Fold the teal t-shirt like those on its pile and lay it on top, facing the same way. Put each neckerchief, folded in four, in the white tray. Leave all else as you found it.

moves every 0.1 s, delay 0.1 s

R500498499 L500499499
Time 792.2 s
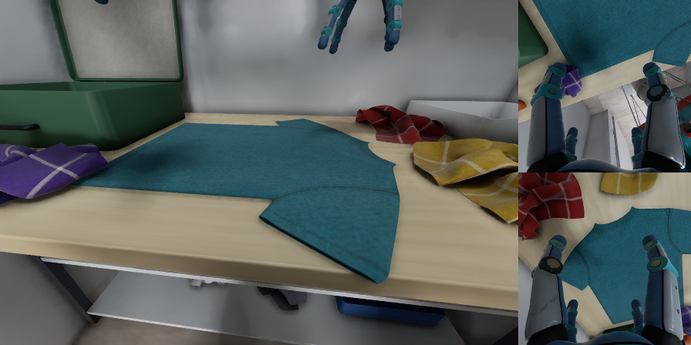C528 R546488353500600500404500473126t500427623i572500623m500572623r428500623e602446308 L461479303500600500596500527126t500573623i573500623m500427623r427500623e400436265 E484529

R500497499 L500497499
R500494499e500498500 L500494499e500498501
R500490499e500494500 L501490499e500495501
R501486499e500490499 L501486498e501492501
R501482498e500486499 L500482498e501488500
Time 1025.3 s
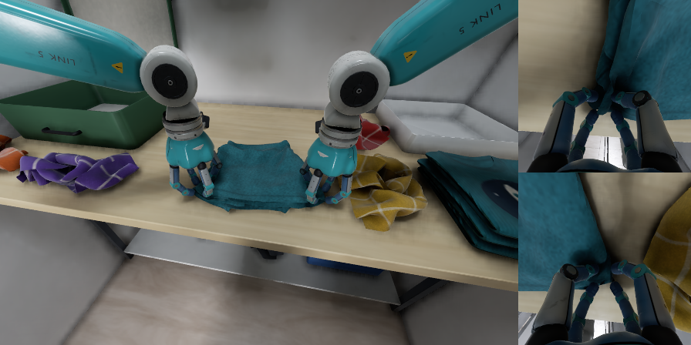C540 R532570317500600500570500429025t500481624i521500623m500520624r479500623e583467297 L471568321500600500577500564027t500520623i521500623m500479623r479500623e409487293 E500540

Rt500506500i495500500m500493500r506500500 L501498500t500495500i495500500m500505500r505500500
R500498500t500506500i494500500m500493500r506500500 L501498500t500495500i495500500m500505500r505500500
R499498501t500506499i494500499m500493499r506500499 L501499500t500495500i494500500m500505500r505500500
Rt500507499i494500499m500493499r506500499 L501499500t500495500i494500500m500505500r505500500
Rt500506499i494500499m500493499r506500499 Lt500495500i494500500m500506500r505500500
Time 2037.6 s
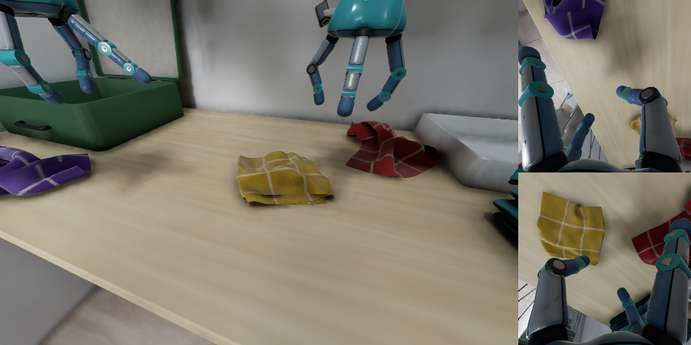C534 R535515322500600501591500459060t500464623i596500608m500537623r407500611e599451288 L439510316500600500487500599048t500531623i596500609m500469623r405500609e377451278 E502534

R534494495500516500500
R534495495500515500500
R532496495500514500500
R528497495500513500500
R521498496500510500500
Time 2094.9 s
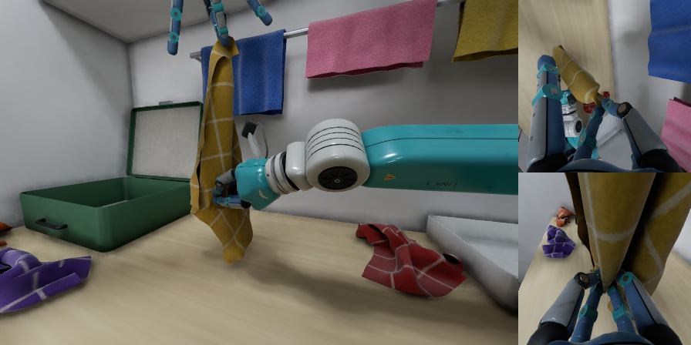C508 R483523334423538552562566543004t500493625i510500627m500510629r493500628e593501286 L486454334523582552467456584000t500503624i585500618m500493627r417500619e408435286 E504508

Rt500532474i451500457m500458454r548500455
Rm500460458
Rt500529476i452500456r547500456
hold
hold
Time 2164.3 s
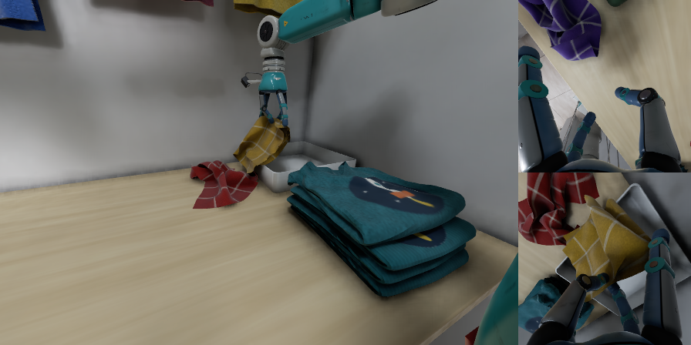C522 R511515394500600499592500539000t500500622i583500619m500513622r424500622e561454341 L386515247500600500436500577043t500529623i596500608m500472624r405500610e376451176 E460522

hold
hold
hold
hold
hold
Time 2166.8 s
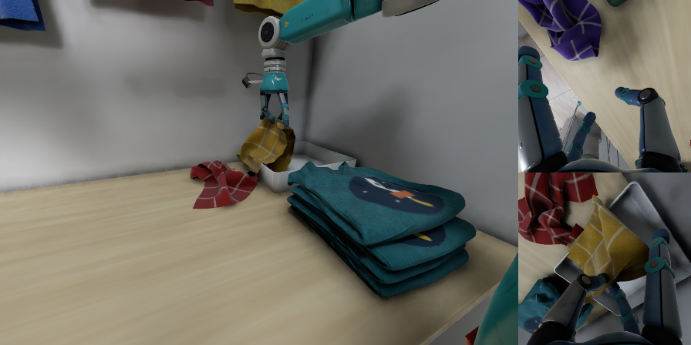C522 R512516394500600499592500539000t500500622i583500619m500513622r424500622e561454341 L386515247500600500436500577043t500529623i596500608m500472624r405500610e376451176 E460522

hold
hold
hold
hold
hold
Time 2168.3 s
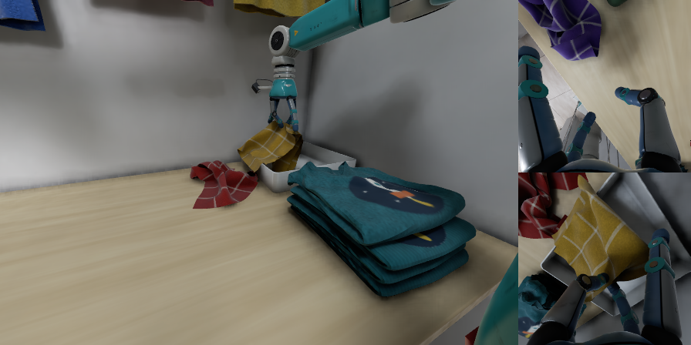C522 R520520398500600499592500539000t500500622i583500619m500513622r424500622e565456342 L386515247500600500436500577043t500529623i596500608m500472624r405500610e376451176 E460522

R516511506
R516511506
R515512505
R514512505
R514513505
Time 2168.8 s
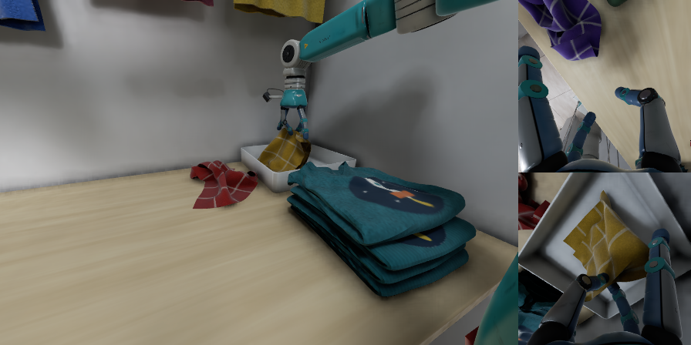C522 R528526401500600499592500539000t500500622i583500619m500513622r424500622e568460342 L386515247500600500436500577043t500529623i596500608m500472624r405500610e376451176 E460522

R514513505
R514514505
R513513505
R511513504
R510512503e499504500
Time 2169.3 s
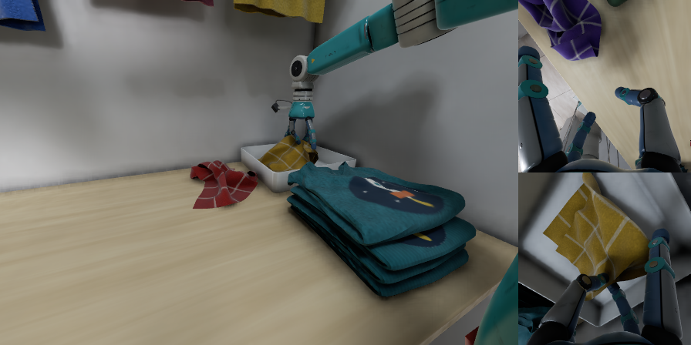C522 R535535404500600499592500539000t500500622i583500619m500513622r424500622e570465342 L386515247500600500436500577043t500529623i596500608m500472624r405500610e376451176 E460522

R507508503
R505505502501500500500
hold
hold
hold
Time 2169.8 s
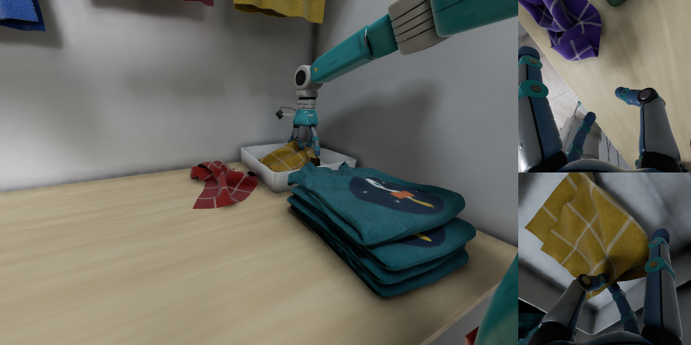C522 R539540406500600500592500539000t500500622i583500619m500513622r424500622e569467343 L386515247500600500436500577043t500529623i596500608m500472624r405500610e376451176 E460522

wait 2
R501499499
hold
R502501500
R504503501
R505506502
R507509502
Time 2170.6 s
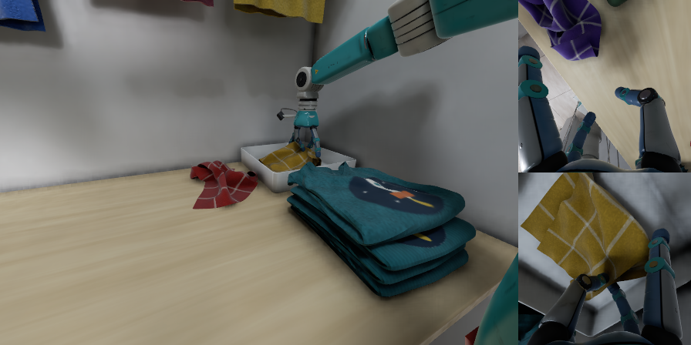C522 R540541406500600500592500539000t500500622i583500619m500513622r424500622e570467343 L386515247500600500436500577043t500529623i596500608m500472624r405500610e376451176 E460522

R508511502
R509512503
R507512502
R506511502
R505508501
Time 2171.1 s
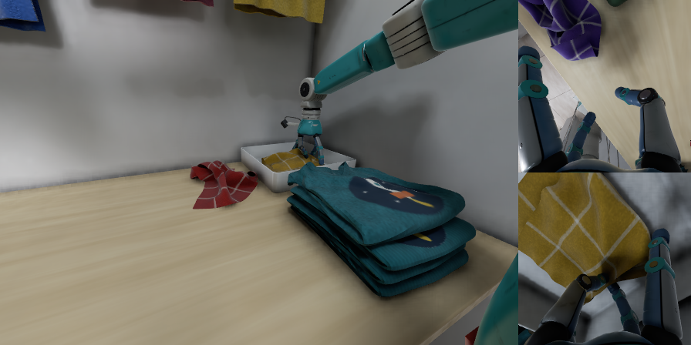C522 R544548408500600500592500539000t500500622i583500619m500513622r424500622e569472343 L386515247500600500436500577043t500529623i596500608m500472624r405500610e376451176 E460522

R503506501
R502502500
hold
hold
hold
R501499500
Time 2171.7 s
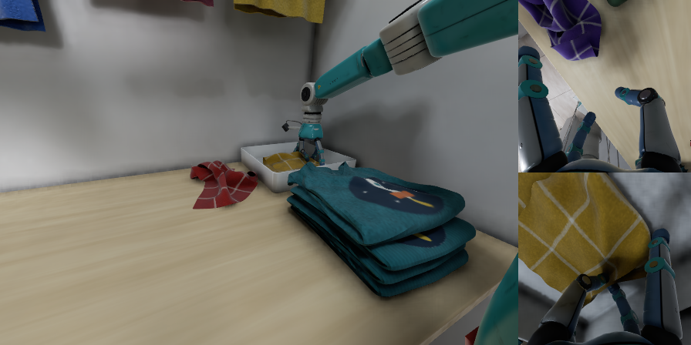C522 R545551408500600500592500539000t500500622i583500619m500513622r424500622e568474343 L386515247500600500436500577043t500529623i596500608m500472624r405500610e376451176 E460522

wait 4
Rt500523480m500465471
R501498500t500516487i504500497m500471480r495500498
R502498500t500499497i507500495m500488494r488500494
Rt500489501i512500491m500499500r485500491
R502498500t500480501m500509501r488500492
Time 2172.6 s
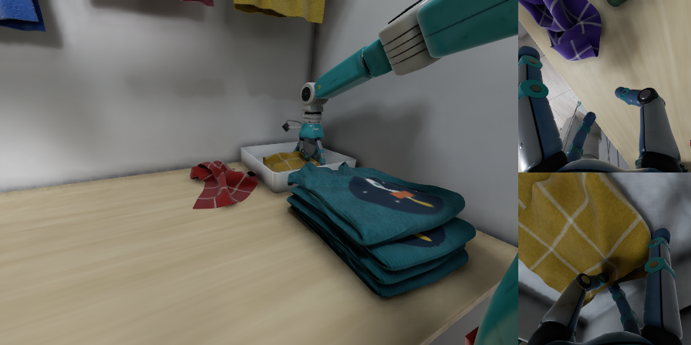C522 R545551408500600500592500539001t500498622i584500618m500512622r419500620e568475343 L386515247500600500436500577043t500529623i596500608m500472624r405500610e376451176 E460522

R502498500t500486502i507500494m500505502r491500493
Rt500486501i503500497m500511501r493500494
R502498500i503500497m500509500
Rm500507500
R502498500t500499500
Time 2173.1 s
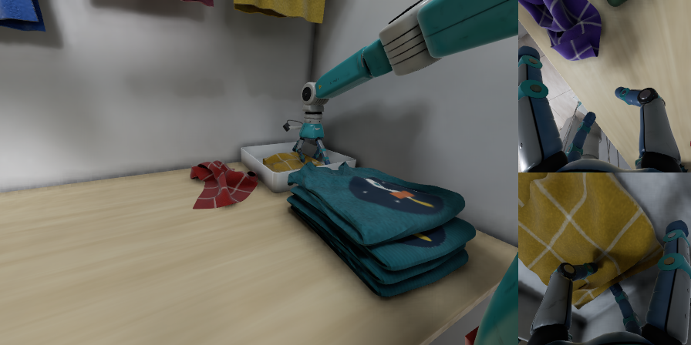C522 R546550409500600500592500539031t500477623i594500610m500521623r405500609e568475343 L386515247500600500436500577043t500529623i596500608m500472624r405500610e376451176 E460522

R502498500
hold
hold
R501493500t500498500m500502500
R502487500
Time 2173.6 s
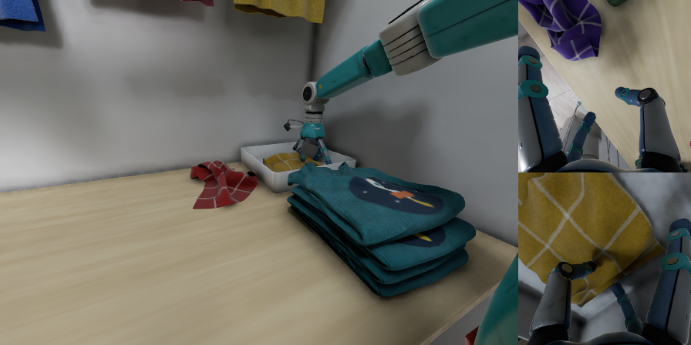C522 R546550409500600500592500539036t500475623i596500608m500525623r404500608e568475343 L386515247500600500436500577043t500529623i596500608m500472624r405500610e376451176 E460522

R501480499m500502500
R501475499t500498500m500502500
R499471498
R496469497
R492469494
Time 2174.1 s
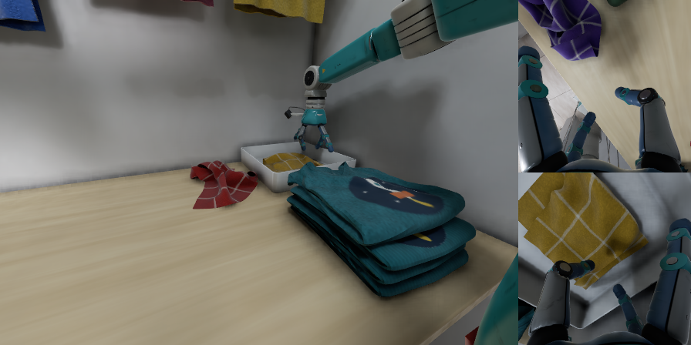C522 R546538409500600500592500539042t500472623i596500608m500527623r404500608e571468342 L386515247500600500436500577043t500529623i596500608m500472624r405500610e376451176 E460522

R490469492t500499500m500501500
R487471491
R486474491m500501500
R484476490
R482477489
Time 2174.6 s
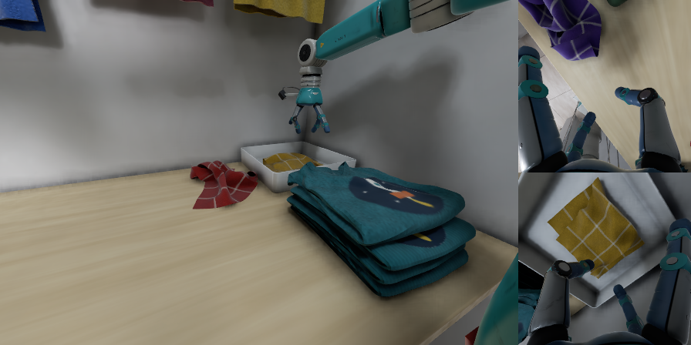C522 R539523405500600500592500539044t500471623i596500608m500528623r404500608e573459341 L386515247500600500436500577043t500529623i596500608m500472624r405500610e376451176 E460522

R480478488
R479479487
R479482488
R480486488
R483489490
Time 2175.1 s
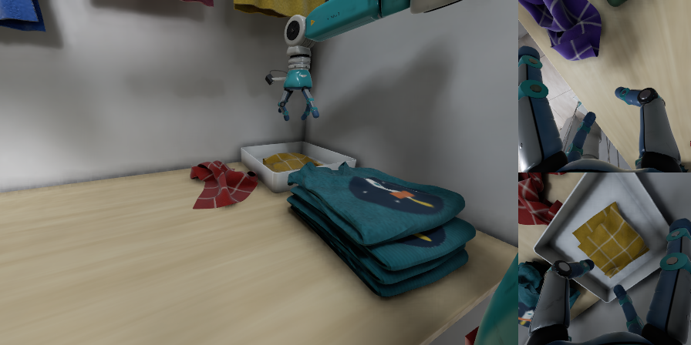C522 R528512399500600500592500539044t500471623i596500608m500528623r404500608e572454340 L386515247500600500436500577043t500529623i596500608m500472624r405500610e376451176 E460522

R488492493e493494500
R494496496
R498498498
hold
hold
R495499495500498500500
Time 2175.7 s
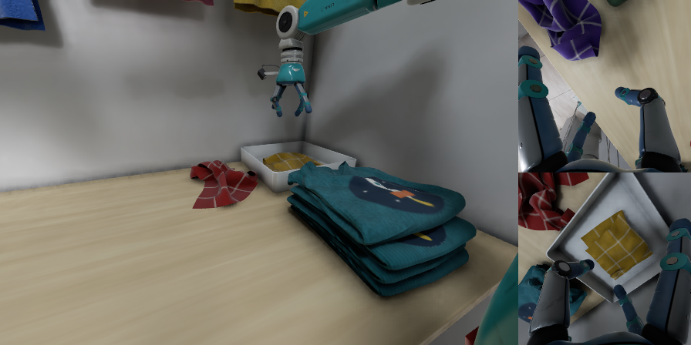C522 R523510396500600500592500539044t500471623i596500608m500528623r404500608e569451340 L386515247500600500436500577043t500529623i596500608m500472624r405500610e376451176 E460522

R488499489500495500500
R480498483500492500500
R474498479500490500500
R470499476500488500500
R468500474500486500500
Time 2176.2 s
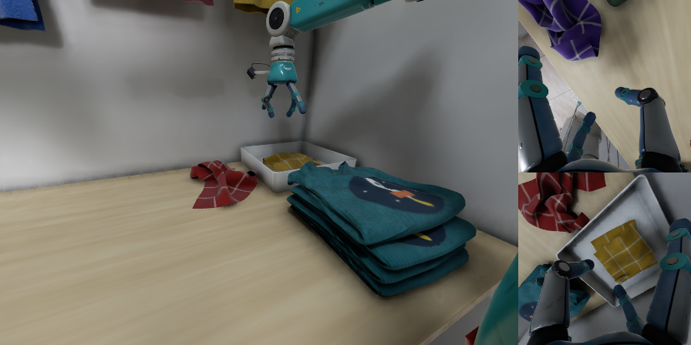C522 R515510390501600500587499549044t500471623i596500608m500528623r404500608e568450340 L386515247500600500436500577043t500529623i596500608m500472624r405500610e376451176 E460522

R469500474500486500500
R470500474500486500500
R472501475499485500500e486496499
R473501476499485501500
R475502476500485501500
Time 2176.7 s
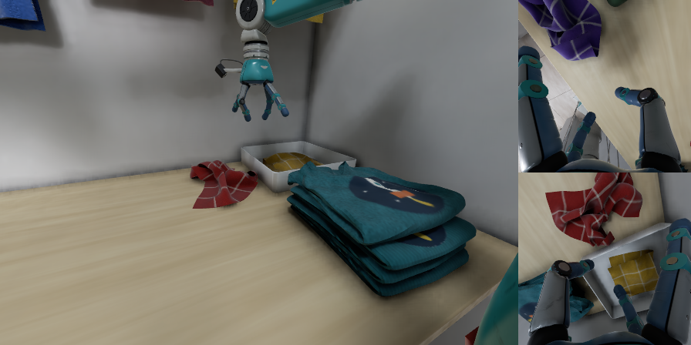C522 R498511376501600500571500571044t500471623i596500608m500528623r404500608e560449340 L386515247500600500436500577043t500529623i596500608m500472624r405500610e376451176 E460522

R476503476500484500500
R477504477500484500500
R478505477500484500500
R479506478500484500500
R479507478500484500500
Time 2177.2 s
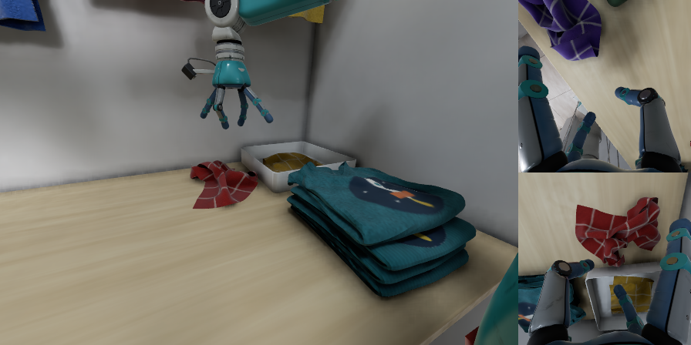C522 R484514363501600500546500589044t500471623i596500608m500528623r404500608e552450340 L386515247500600500436500577043t500529623i596500608m500472624r405500610e376451176 E460522

R480509479500484500500
R481511480500484501500
R483515481500485501500
R484518482500486500500e484506498
R486523485500487500500
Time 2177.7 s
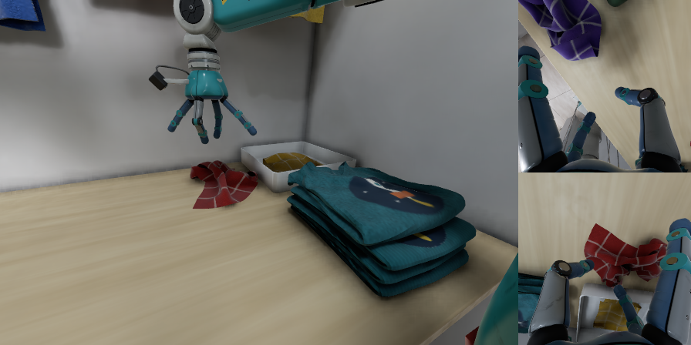C522 R473520352500600500518500598044t500471623i596500608m500528623r404500608e544453340 L386515247500600500436500577043t500529623i596500608m500472624r405500610e376451176 E460522

R488526487500489500500
R493524490500492500500
R495517493500495500500
R498508496
hold
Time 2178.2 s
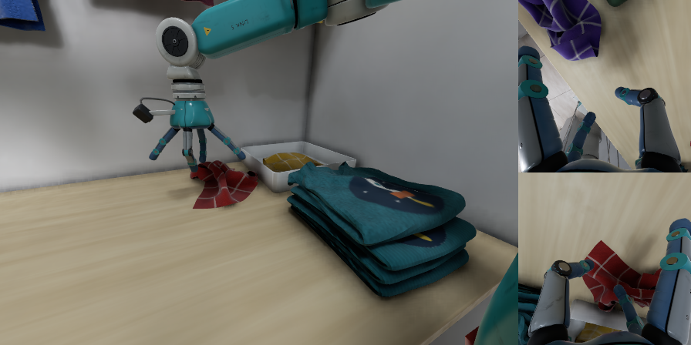C522 R467533346501600500499500600044t500471623i596500608m500528623r404500608e536459339 L386515247500600500436500577043t500529623i596500608m500472624r405500610e376451176 E460522

R500499500500500501500
hold
R501498499
hold
hold
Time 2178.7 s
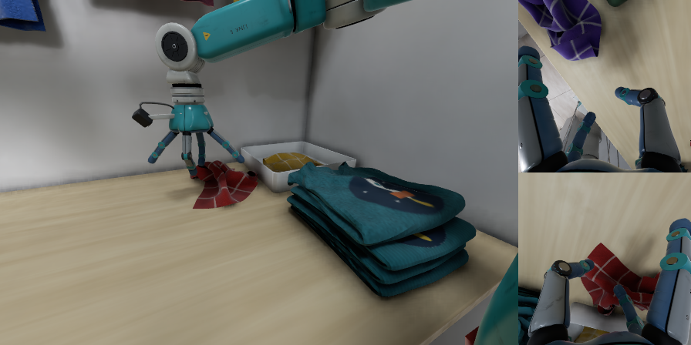C522 R467534346500600500499500600044t500471623i596500608m500528623r404500608e537459339 L386515247500600500436500577043t500529623i596500608m500472624r405500610e376451176 E460522

R500502501
R500506502
R500511502500499500500
R500514503
R500518503500499500500
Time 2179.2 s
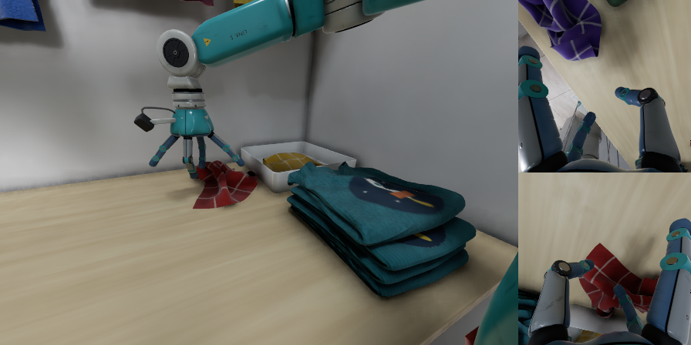C522 R467537346500600499498501600044t500471623i596500608m500528623r404500608e536461340 L386515247500600500436500577043t500529623i596500608m500472624r405500610e376451176 E460522

R500519503
R500520502
R500520501
R500519500501499500500
R501516500
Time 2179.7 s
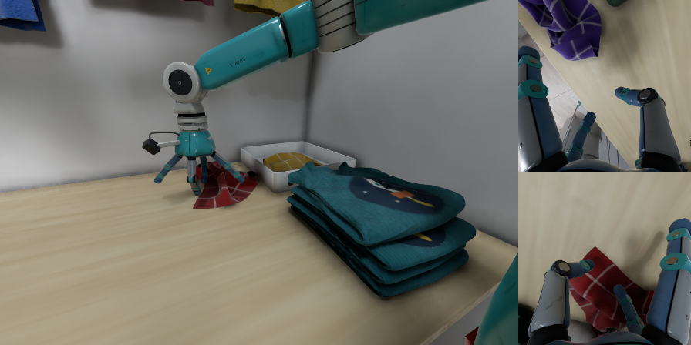C522 R467548348500600499497501600044t500471623i596500608m500528623r404500608e534468340 L386515247500600500436500577043t500529623i596500608m500472624r405500610e376451176 E460522

R501512500500500500500
R501508499
R500503499
hold
hold
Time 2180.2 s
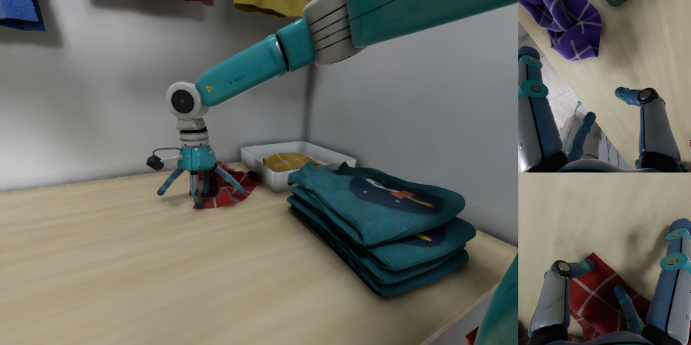C522 R467555348500600500497500600044t500471623i596500608m500528623r404500608e533472339 L386515247500600500436500577043t500529623i596500608m500472624r405500610e376451176 E460522

hold
Rt500505500m500495500
hold
Rt500505500m500495500
Rt500505500m500495500
Rt500505500m500495500
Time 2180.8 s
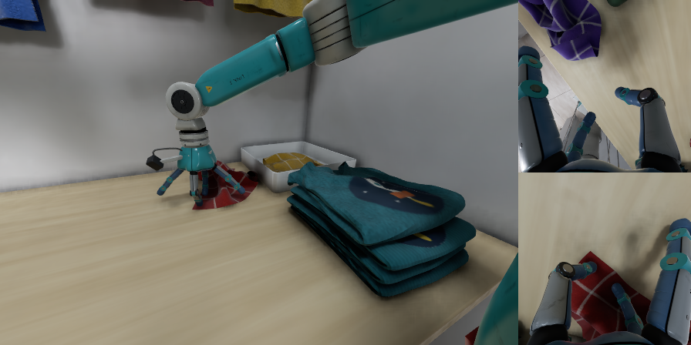C522 R466555348500600500497500600034t500477623i596500608m500524623r404500608e533472339 L386515247500600500436500577043t500529623i596500608m500472624r405500610e376451176 E460522

Rt500505500m500495500
Rt500505500m500494500
Rt500505500m500494500
Rt500505500m500494500
Rt500505500m500494500
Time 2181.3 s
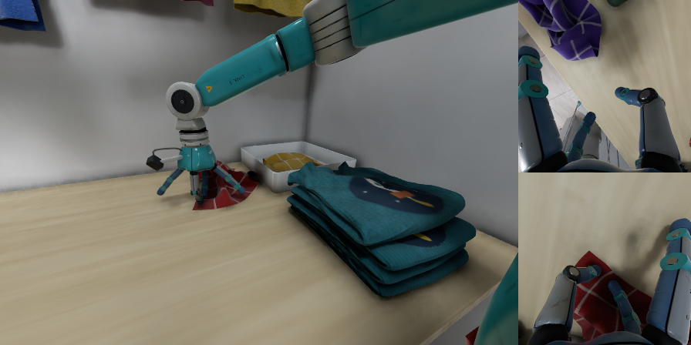C522 R466555348500600500497500600018t500485623i596500608m500516624r404500608e533472339 L386515247500600500436500577043t500529623i596500608m500472624r405500610e376451176 E460522

Rt500505500m500494500
Rt500505500m500494500
Rt500505500m500494500
Rt500505500m500494500
Rt500505500m500493500
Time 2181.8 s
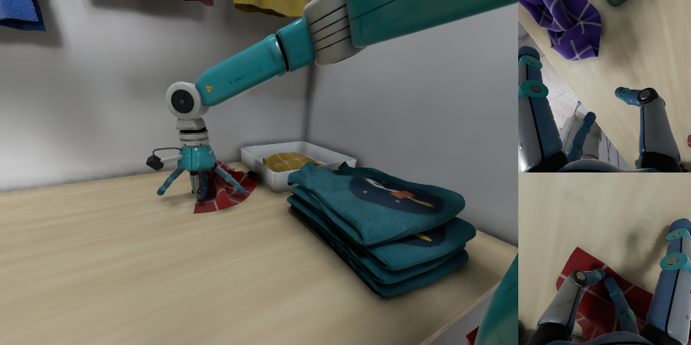C522 R466555348500600500497500600003t500492623i596500608m500508624r404500608e533472339 L386515247500600500436500577043t500529623i596500608m500472624r405500610e376451176 E460522

Rt500506500m500493502
Rt500506499m500492500
R501501499
Rt500515491i498500502m500478488r502500502
Rt500526481i496500504m500463472r505500504
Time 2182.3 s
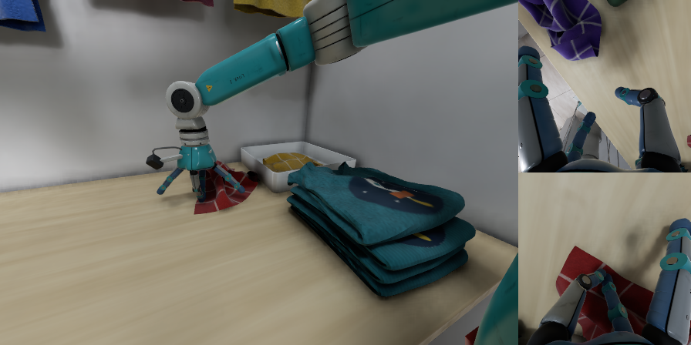C522 R466554348500600500497500600000t500494626i596500608m500502626r404500608e533472339 L386515247500600500436500577043t500529623i596500608m500472624r405500610e376451176 E460522

Rt500532473i495500504m500456458r505500504
Ri495500504r505500504
Ri495500504r505500504
Rt500530475i495500504r505500504
Ri494500504r506500504
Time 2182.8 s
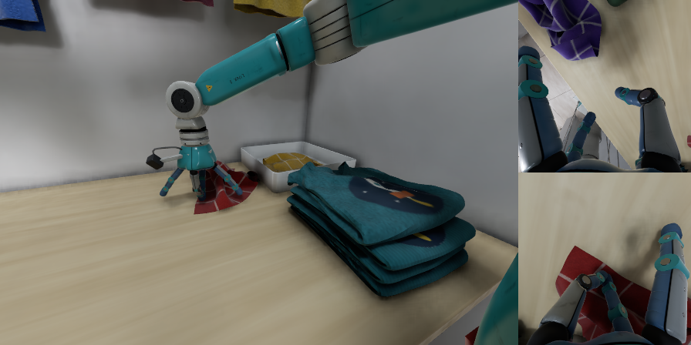C522 R466554348500600500497500600000t500496624i590500614m500502626r411500614e533472339 L386515247500600500436500577043t500529623i596500608m500472624r405500610e376451176 E460522

Ri494500504r506500504
Ri495500503r506500504
Ri495500503r506500503
Rr505500503
Ri496500502r504500502
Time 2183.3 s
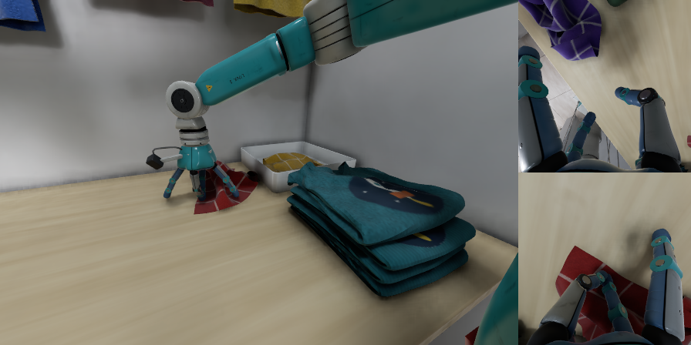C522 R466554348500600500497500600000t500496624i582500619m500502626r419500620e533472339 L386515247500600500436500577043t500529623i596500608m500472624r405500610e376451176 E460522

Rr504500502
Ri498500501r502500501
Ri497500501r502500501
hold
hold
Ri498500501r501500500
hold
Rr501500500
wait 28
R501499499t500529476i501500499m500456459r499500500
R501496499500499500500t500520484i507500497m500467473r493500497
R501492499500498500500t500504494i512500494m500489490r486500492
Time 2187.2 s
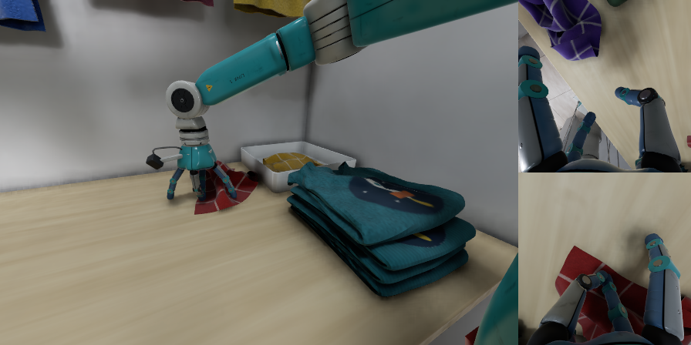C522 R467554348500600500497500600000t500496624i575500622m500502626r424500622e533472339 L386515247500600500436500577043t500529623i596500608m500472624r405500610e376451176 E460522

R501489498500497500500t500499499i515500491m500502496r485500490
R501491498500496500500t500490500i511500492m500513499r486500490
R501494498500496500500t500485500i508500494m500519498
R501496498501496500500t500480500i507500494m500523499
R501496497501496500500t500483500m500518499r497500498
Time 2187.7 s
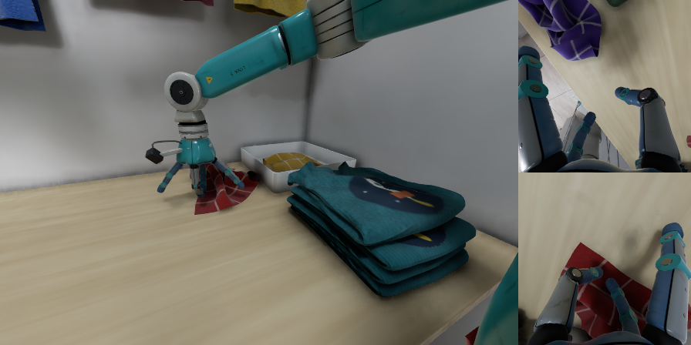C522 R467551347501600500490500599017t500484623i592500612m500515624r406500610e534470340 L386515247500600500436500577043t500529623i596500608m500472624r405500610e376451176 E460522

R502497496501496500500
R503498495501495501500
R502499495501496501500
R502499495500496500500
R502498496500497500500
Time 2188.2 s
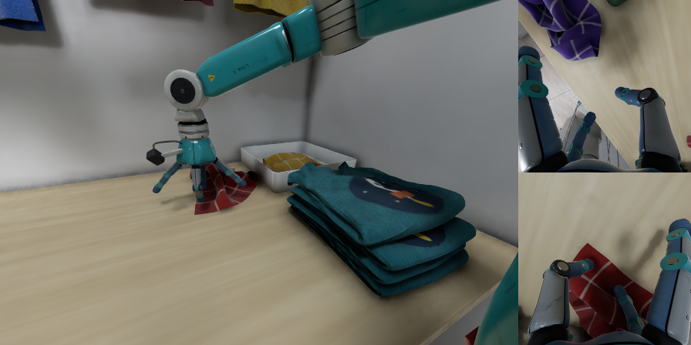C522 R468550345500600502482498598046t500471623i596500608m500529623r404500608e535469340 L386515247500600500436500577043t500529623i596500608m500472624r405500610e376451176 E460522

R502498497500498500500
hold
hold
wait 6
R500501499
R500503499
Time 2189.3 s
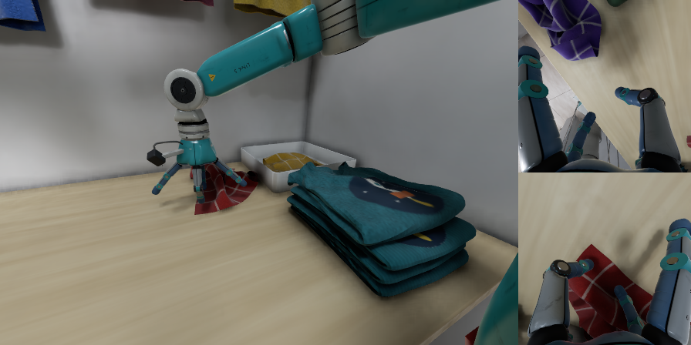C522 R468550345500600501479499598046t500470623i596500608m500530623r404500608e535468340 L386515247500600500436500577043t500529623i596500608m500472624r405500610e376451176 E460522

R501505499
R501506499
R501507499
R500506500
R500505500
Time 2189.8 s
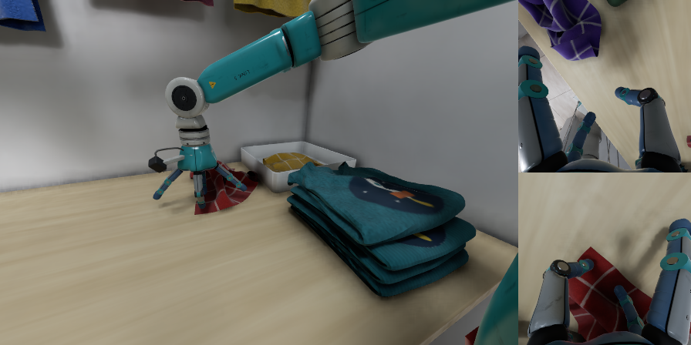C522 R468554344500600501479499598046t500470623i596500608m500530623r404500608e535470340 L386515247500600500436500577043t500529623i596500608m500472624r405500610e376451176 E460522

R500503499
hold
R501501500t500499501
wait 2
Rt500504500m500496500
hold
Rt500504500m500495500
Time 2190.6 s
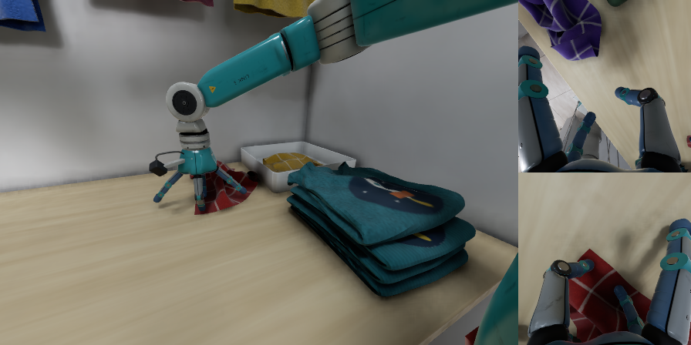C522 R468555344500600501479499598044t500472623i596500608m500529623r404500608e534471340 L386515247500600500436500577043t500529623i596500608m500472624r405500610e376451176 E460522

Rt500504500m500495500
hold
Rt500503500m500496500
Rt500503501m500496500
Rt500503501m500496500
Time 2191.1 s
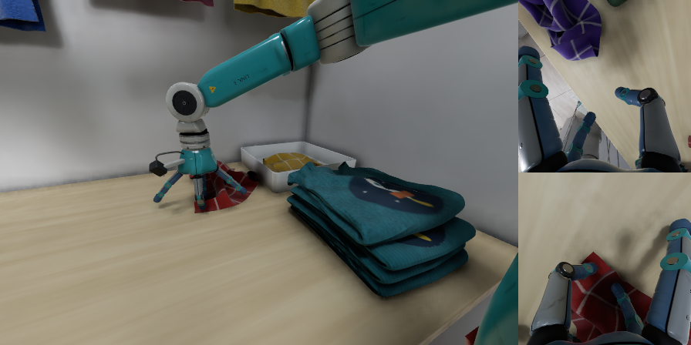C522 R468555345500600501479499598032t500478622i596500608m500523623r404500608e534471340 L386515247500600500436500577043t500529623i596500608m500472624r405500610e376451176 E460522

Rt500503500m500496500
Rt500504500m500495500
Rt500504500
Rm500495500
Rt500503501m500496500
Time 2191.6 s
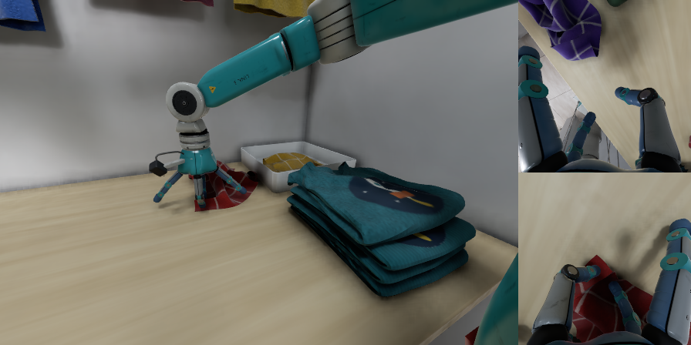C522 R468555345500600501479499598020t500484622i596500608m500517623r404500608e534471340 L386515247500600500436500577043t500529623i596500608m500472624r405500610e376451176 E460522

Rt500503501m500496500
Rt500503501m500496501
Rt500504500m500496500
Rt500504500m500495500
Rt500505500m500495500
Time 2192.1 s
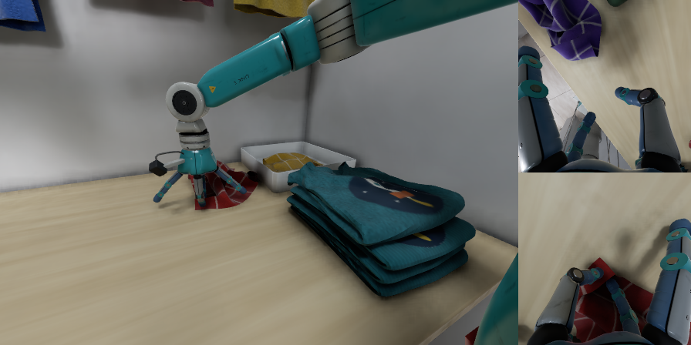C522 R468555345499600501479499598009t500489623i596500608m500512623r404500608e534471340 L386515247500600500436500577043t500529623i596500608m500472624r405500610e376451176 E460522

Rt500505500m500494500
Rm500499499
Rt500512493i498500502m500482489r501500501
Rt500523484i496500503m500468476r504500503
Rt500528477i495500504m500461465r506500505
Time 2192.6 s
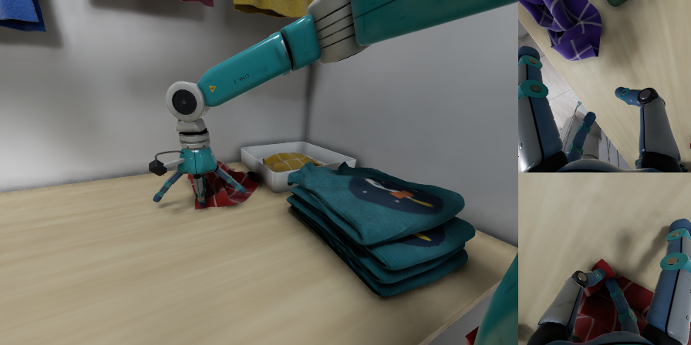C522 R468555344499600501479498598004t500492624i596500609m500510624r404500609e534471340 L386515247500600500436500577043t500529623i596500608m500472624r405500610e376451176 E460522

Ri495500504
Ri495500504r505500504
Ri495500504m500465468r505500504
Rt500526479i494500504r506500504
Ri494500504r506500504
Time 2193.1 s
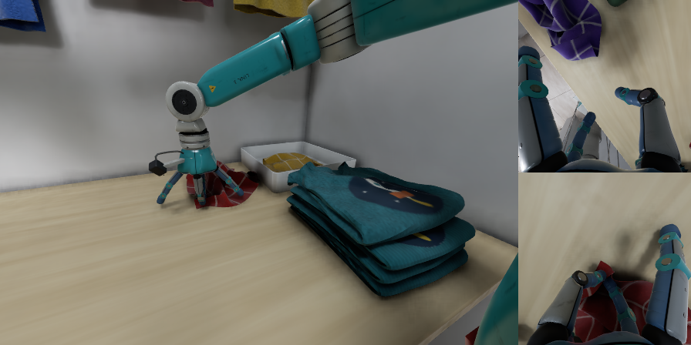C522 R468555344499600501479499598000t500494623i589500614m500507622r411500615e534471340 L386515247500600500436500577043t500529623i596500608m500472624r405500610e376451176 E460522

Ri494500503
Ri494500503r504500503
Ri494500503
Ri495500503r502500501
Ri496500502r498500499
